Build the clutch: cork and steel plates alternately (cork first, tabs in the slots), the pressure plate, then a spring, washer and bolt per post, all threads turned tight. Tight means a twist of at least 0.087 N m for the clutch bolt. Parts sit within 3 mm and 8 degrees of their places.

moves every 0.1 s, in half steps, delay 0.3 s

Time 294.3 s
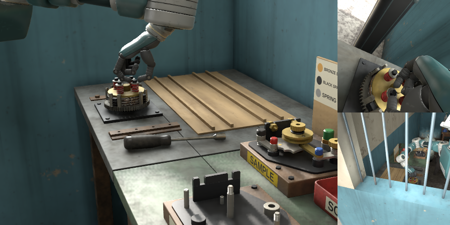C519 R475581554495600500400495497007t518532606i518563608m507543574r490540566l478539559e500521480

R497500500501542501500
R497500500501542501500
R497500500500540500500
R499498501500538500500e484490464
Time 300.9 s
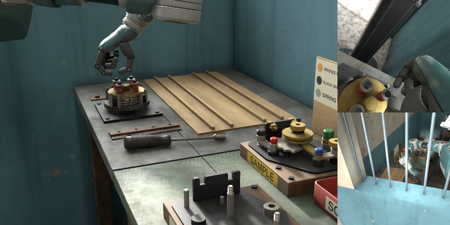C519 R462579561500600500401500485006t517532606i518562608m506543574r490540566l479539559e503521492

hold
hold
Rt500502501i500497500
Rt500504500i500495500
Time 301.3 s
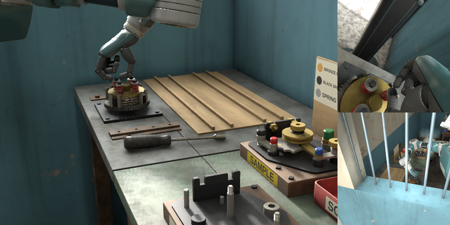C519 R462581561500600500401500486006t517532606i518562608m506543574r490540566l479539559e503522491

hold
Rt500504500i501495500
Ri501495500
Rt500500501i500500499
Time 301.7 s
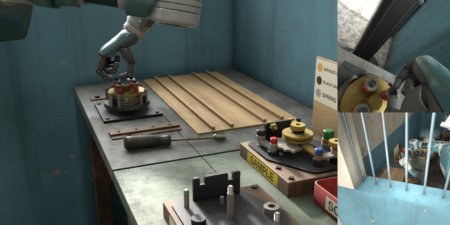C519 R462581561501600500401501486002t518534606i518559608m506543574r490540566l479539559e503522491

Rt501504497i501493496m500500499r500500499l500500499
R497500500t502512492i503487491m500500497r500500497l500500497
Rt502518488i504481487l501500497
Rm500500497r500500497
Rt502519488i504481487m500500497r500500497l501501498
Rm500500497l501501498
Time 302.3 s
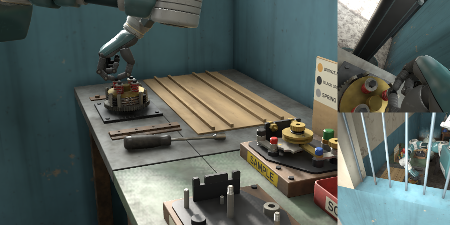C519 R462582561500600500401500486000t518536606i518557608m506544572r490540564l478539557e503522491

Rm500500497r500500497l500500498
R497500500500504500500m500500497r500500497l500500498
R499500501500520500500
R500500500500538500500m500500497r500501498l500501498
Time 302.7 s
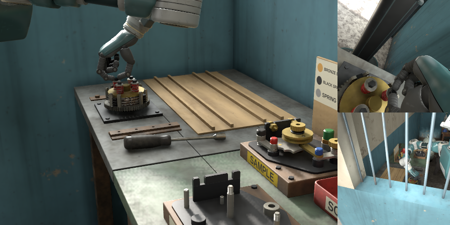C519 R462581561500600500401500486000t518536606i519557608m506544569r490540561l479540555e503522491

R500500500501556499500
R500500500501570499500e480490429
R500500500503576500500t503519487m500501498r499501498l500501499
R500500500501576501500
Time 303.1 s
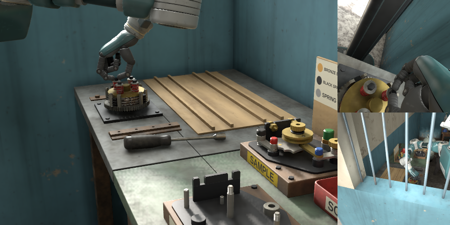C519 R462581561500600499400500505000t517536606i519557608m506544565r490540558l479540552e501522484

R500500500500576500500
R500500500500570500500i504480486r500502499
R500500500500546500500
hold
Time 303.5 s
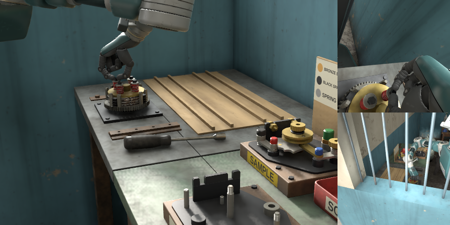C519 R462581561500600500417500556000t517536606i519557608m506545563r490541556l478542551e496521470

hold
hold
R499500501501500499500t503510494i502489494
Rt499500500i500499500
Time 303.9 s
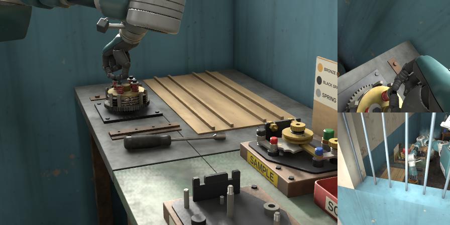C519 R462581561500600500435500576000t515536606i519557609m506545563r490543556l478542551e494520466

Rt500499500i500501500
Rt500498500i500502500
Rt500497500i499503500
Rt500496501i499503500
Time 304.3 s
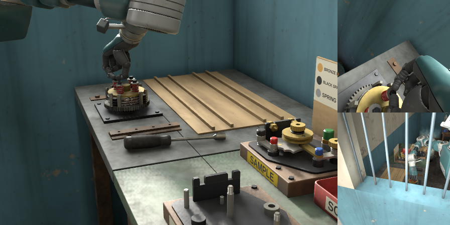C519 R462581561500600500435500576000t515536606i519557609m506545563r490543556l478542551e494520466

Rt500497500i499504500
hold
Ri500502500
Rt501500500m500499504r500499502l500499503
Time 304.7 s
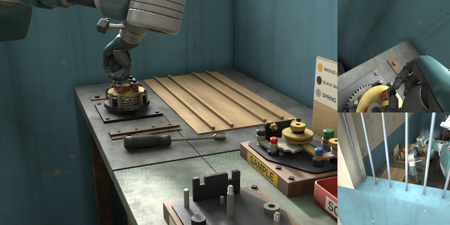C519 R463581561500600500435500576006t515532607i518561609m506545563r490543556l478542551e494520466

Ri500500499m500498507r500498506
Rt502500500m500498507r500499504l501498506
R497494500500498500500m500500506r500497504
R497482500500496500500m500501504r500498504l500500503
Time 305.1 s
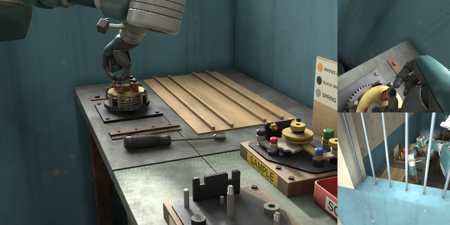C519 R463581561500600500435500576007t516532606i518563609m506543567r490542558l478541553e494520466

R499476499500486500500i500499500m500500502l500500502
R499484493499474499500m500501502l500500502e507486507
R499494490499468499500r500500502
R502498490500466500500r500501501
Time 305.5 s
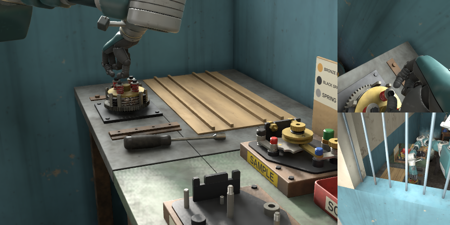C519 R463578561500600501431500573007t517531606i518563608m506543573r490539564l478540558e494519466

R499500490499464501500m500500501r500501501
R499500490500462500500r500501501
R500500492500462500500
R500500492499464499500
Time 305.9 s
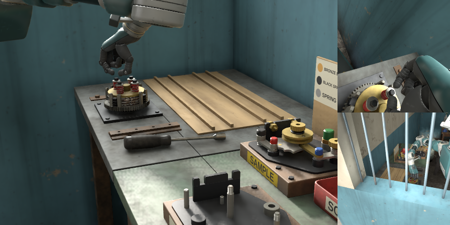C519 R463578558500600500415500553006t517532606i518562608m506544574r490540565l478540559e496518469

R499500490499464499500
R499500490499464499500
R499500490499464501500
R502500490499464501500
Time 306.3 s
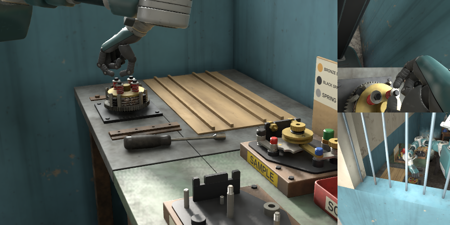C519 R464578556500600500404500528006t517532606i518562608m506543574r490540566l478540559e498519474

R501500489499464499500e509498522
R501502489499466499500e509494522
R499500490500472500500
R499500493500478500500
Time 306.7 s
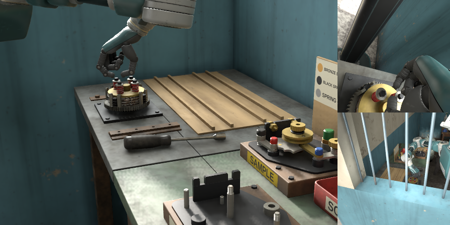C519 R464578554500600500400500501006t517532606i518562608m506543574r490540566l478540559e500520479

R499500496499486499500
hold
hold
R497506497
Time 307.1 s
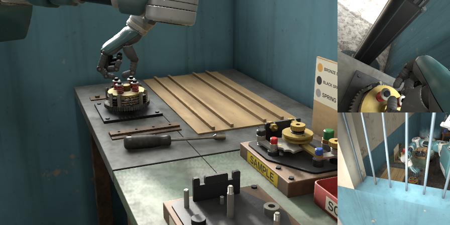C519 R465578552500600500401500484006t517532606i518562608m506543574r490540566l478540559e501519482

R499512496
R499516496
R499514499
R497508500
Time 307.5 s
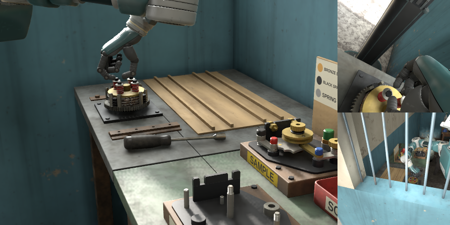C519 R465579551500600500401500484006t517532606i518562608m506543574r490540566l478540559e501520481

hold
hold
Rt500505500i501495500
hold
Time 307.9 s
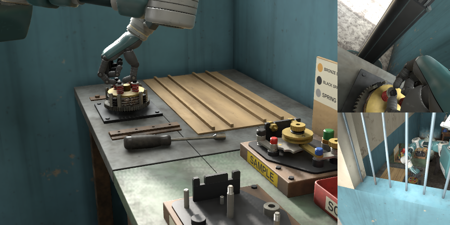C519 R465581551500600500401500484006t517532606i518562608m506543574r490540566l478540559e501521481

Ri500495500
Ri500495500
Rt500497500i500499500
Rt501501498i501496497m500500499r500500499l500500499
Rt501502498i501496497m500500497r500500498l500500498
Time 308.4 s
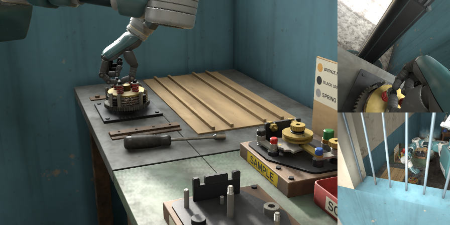C519 R465581551500600500401500484000t517536606i518557609m506543574r490540566l478540559e501521481

Rt501505498i501494497r500500497
R499500501t500505498i501493497m500500497l501500498
Rt500506498m500500498r500501498
Ri502492496m500500498r500501498l500500498
Rt501507497m500500498
Ri502491495r500500498
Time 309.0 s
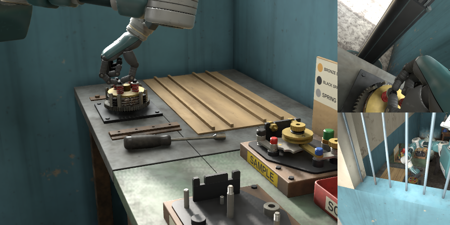C519 R465581551500600500401500484000t518535606i519556608m506543571r490540563l479540557e501521481

Rt500508496i501490494
hold
Rt500509495i501489493m500500499l501501499
hold
Rt502511495i503488493m500501499r499501499
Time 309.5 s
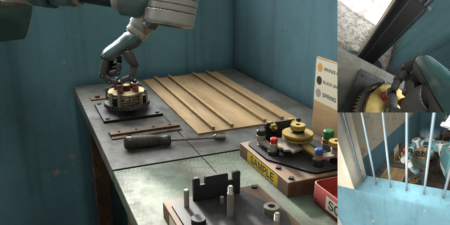C519 R465581551500600500401500484000t518536606i519556608m506543569r490541561l478540555e500521481

hold
Rt502512494i503487492m500500499r500501499l500500499
hold
Rt502513493i503486491m500500499r500500499
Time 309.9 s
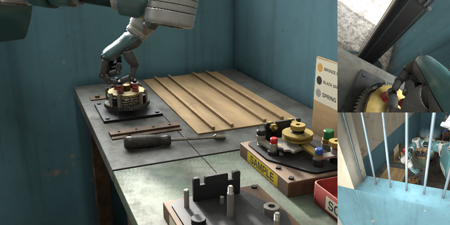C519 R465581551500600500401500484000t517535606i518556608m507544567r490542560l479541554e501521481

hold
Rt502514492i503485490m500500499r500500499l500500499
hold
Rt502515492i503484489m500500499r500501499l500501499
hold
Rt502516491i503483488m500501499r500501499
hold
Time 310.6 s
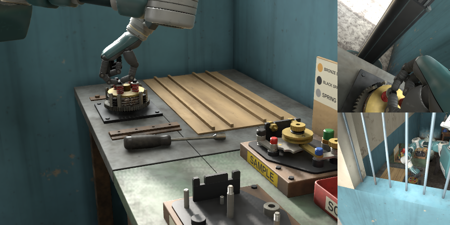C519 R465581551500600500401500484000t518536606i519556608m507544565r490542558l478541552e501521481

R499500501500510500500t502517490i504482487m500500499r500500499l500500499
R500500503500528500500
R500500503503550500500t502518489i504481486m500500499
R500500503503566500500t503519488m500500499r499500499
R501500501500574500500e468488432
R501500501500576500500
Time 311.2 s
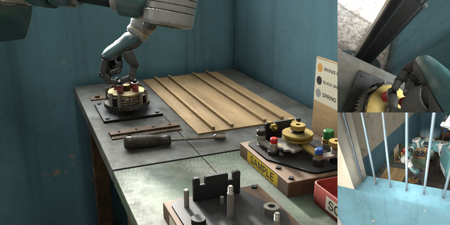C519 R465581551500600499400500498000t517536606i519556608m507544564r490543557l478541552e498521476

R501500501501576499500
R501500501501576499500
R501500501501560501500
R501500501501532501500
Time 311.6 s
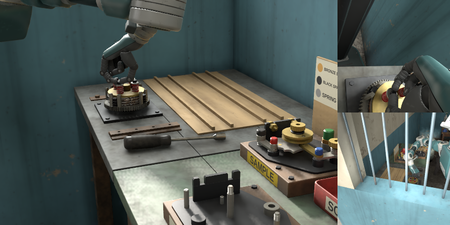C519 R465581551500600500413500549000t517536606i519556608m507545564r489542556l478541551e491519462

hold
hold
R499500501500500500500
hold
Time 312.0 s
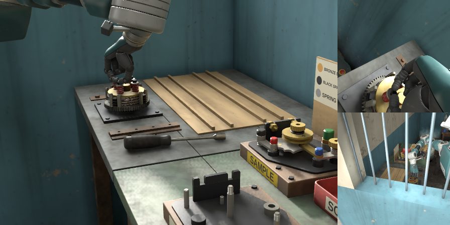C519 R465581551499600500434499575000t515536606i519557609m507545564r489542556l478541551e487518456

Rt506519488i504480484m500501499r500501499
hold
R497500500500500500500
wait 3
Rt506518489i504481486
Rt503509495i501490494
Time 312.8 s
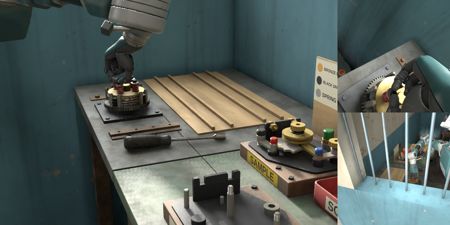C519 R465581551499600500433499574000t515536606i519557609m507545563r490543556l478541551e487518456

Rt500499500i500499500
R499500501i501501500
Rt500498500i500502500
Rt500497501i500503500
Rt500496500i500504500
Rt501498500i500505500m500499502r500499501l500499501
Rt502499500i500503499m500499505r500500503l501499504
